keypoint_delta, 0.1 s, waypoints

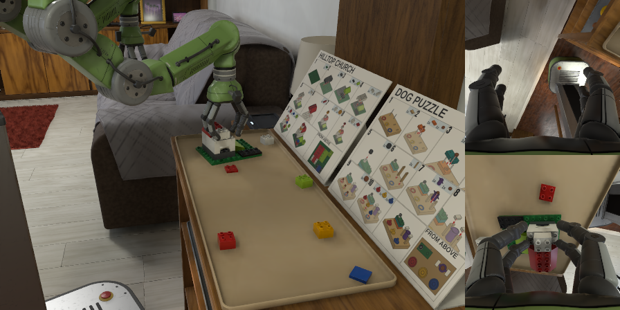R -20 429 1123, 0 100 -1, -90 0 -43, 46, tips 18 -31 146, 18 31 147, -18 31 147, -18 -31 146. L -332 334 1443, 0 100 0, 56 0 -83, 126, tips 18 74 147, 18 -74 147, -18 -74 147, -18 74 147. Base. Camera 523, 0 41 91, 100 0 0

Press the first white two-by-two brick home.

R510480506497500497505500501t500500500i500500500m500501500r500500500 L500500500499500500499500500 B500500500
